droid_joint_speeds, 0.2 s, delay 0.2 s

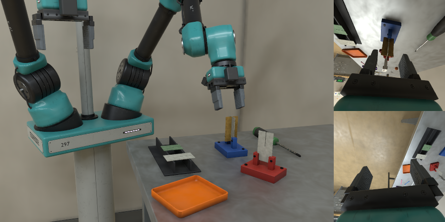R joints -14 17 98 -21 71 22, 562 -260 297, 0 0 -100, 0 100 0, 94. L joints -14 35 106 -38 26 21, 684 141 129, 37 -14 -92, 37 93 0, 54. Camera 1250 -475 303, -79 56 -23, 58 81 0

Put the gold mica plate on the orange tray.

[0.00, 0.00, 0.00, 0.00, 0.00, 0.00, 0.00, 0.03, 0.09, 0.04, -0.17, -0.12, 0.16, 0.46]
